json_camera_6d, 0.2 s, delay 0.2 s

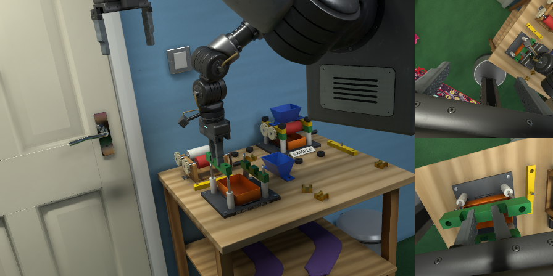R 30 62 1182, 12 93 34, -41 -27 87, 26. L -177 -211 909, 12 93 34, 71 -32 63, 110. Base. Camera 611, -12 -93 -34
{"right": {"position": [0.030, 0.062, 1.182], "rotation": [-0.906, 0.241, -0.348, -0.407, -0.269, 0.873], "gripper": 0.026}, "left": {"position": [-0.177, -0.211, 0.909], "rotation": [-0.698, -0.167, 0.696, 0.706, -0.320, 0.632], "gripper": 0.110}, "base": [0.000, 0.000, 0.000]}

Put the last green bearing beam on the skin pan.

{"right": {"position": [0.031, 0.071, 1.185], "rotation": [-0.906, 0.241, -0.347, -0.406, -0.269, 0.874], "gripper": 0.018}, "left": {"position": [-0.177, -0.211, 0.909], "rotation": [-0.698, -0.167, 0.696, 0.706, -0.320, 0.632], "gripper": 0.110}, "base": [0.000, 0.000, 0.000]}
